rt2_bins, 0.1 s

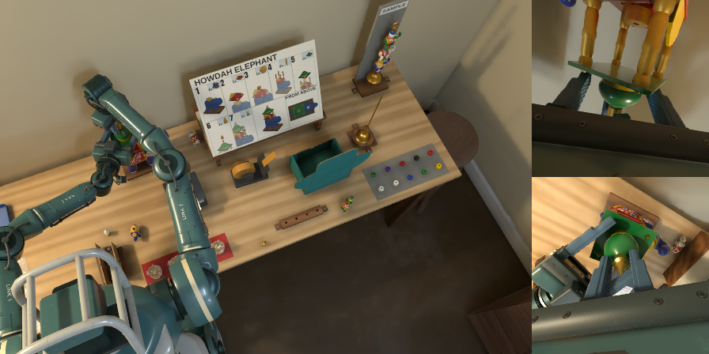R 632 -189 1040, -2 2 -100, 58 -82 -2, 26. L 635 -192 1001, 80 -55 -24, 56 83 -1, 76. Base. Camera -172 -271 2325, 32 -18 -93, -45 -89 2

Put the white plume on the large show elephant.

0 128 128 128 128 128 128 196 119 134 130 128 128 128 80 128 128 128
